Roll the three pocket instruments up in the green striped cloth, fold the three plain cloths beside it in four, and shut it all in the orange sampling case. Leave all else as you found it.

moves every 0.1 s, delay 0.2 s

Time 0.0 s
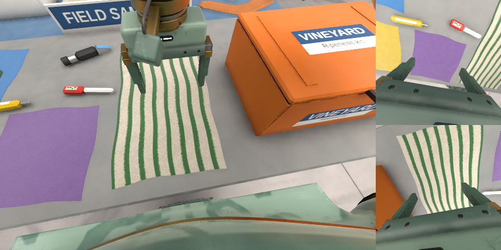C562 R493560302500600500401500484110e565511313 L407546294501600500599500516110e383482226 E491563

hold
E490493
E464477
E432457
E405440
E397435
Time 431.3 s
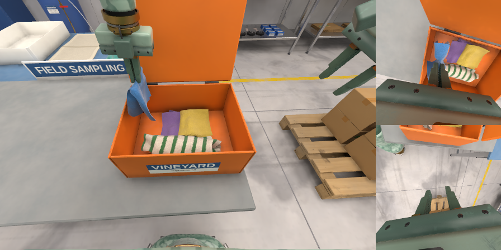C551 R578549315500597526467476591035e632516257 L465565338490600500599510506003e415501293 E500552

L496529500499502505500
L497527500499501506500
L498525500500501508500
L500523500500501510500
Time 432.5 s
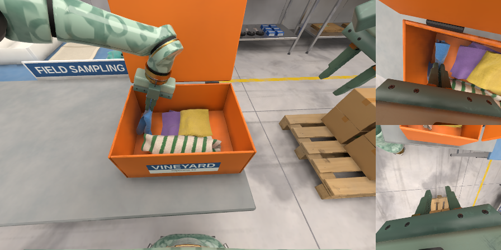C551 R578549315500597526467476591035e632516257 L470592339463593499593537503003e437512302 E500552

L521507500500500502500
L520507500500500502500
L520508500500500502500
L521508500501500502500
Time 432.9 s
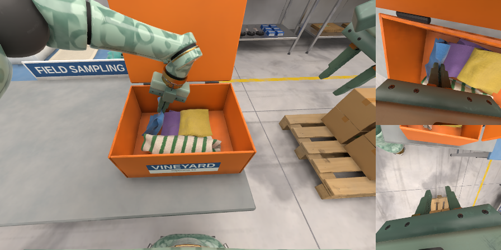C551 R578549315500597526467476591035e632516257 L480595339460592498592540503003e447516303 E500552

L521508500501500502500
L519508501500500502500
L517507501500500502500
L515507500
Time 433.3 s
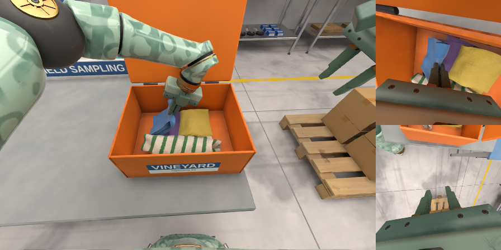C551 R578549315500597526467476591035e632516257 L488598339457590499590543503003e458520303 E500552

L514505500500501501500e513514499
L512504500500500501500
L509504500500500501500
hold
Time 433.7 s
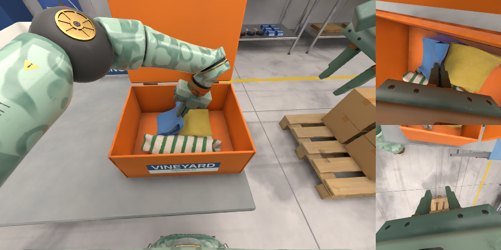C551 R578549315500597526467476591035e632516257 L495601340455589498589545503003e464526302 E500552

L502500499
hold
hold
hold
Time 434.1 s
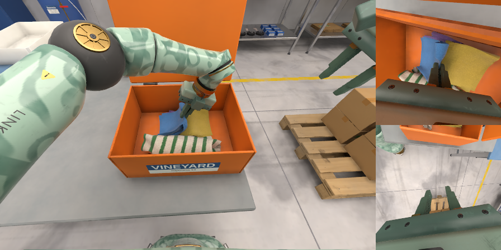C551 R578549315500597526467476591035e632516257 L497602339455589498589545503003e466527302 E500552

L502501500
L504503500500500501500
L506505499e507511499
L507505500501500501500e507512499
L507505500501500501500e509511498
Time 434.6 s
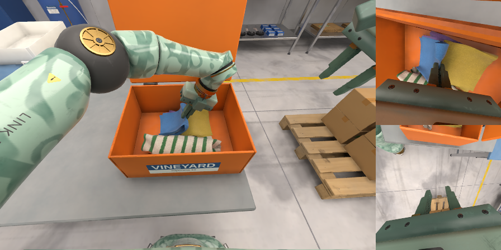C551 R578549315500597526467476591035e632516257 L498603339454589498589546503003e468529301 E500552

L507505499500500502500e511512496
L506505499e510511497
L506504500500500501500e508508496
L503502500e505507499
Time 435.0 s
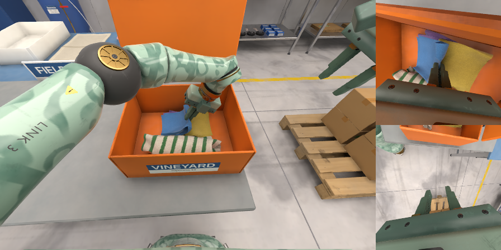C551 R578549315500597526467476591035e632516257 L501606339452588498588548503003e472534300 E500552

Le502503500
hold
hold
L500499500500500500507
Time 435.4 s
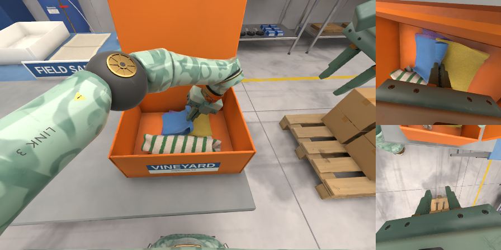C551 R578549315500597526467476591035e632516257 L502606340452588498587548503003e473535300 E500552

L501499500500500500517
L501499499500500499500
L501498499500500499506
L502497500500500499500
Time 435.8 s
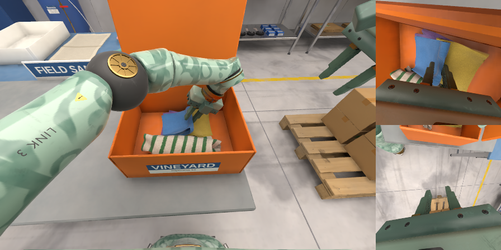C551 R578549315500597526467476591035e632516257 L503606339452588498588548503020e473535299 E500552

L504496500500500498500
L506492499500500496500
L507487499501500495504
L507484499501500494500
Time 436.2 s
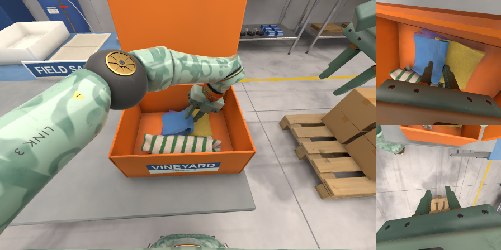C551 R578549315500597526467476591035e631516257 L504604340455589498589545503026e473534300 E500552

L506481499500500493503
L504478498500500491500
L501475498501499489504
L497472497501499487500
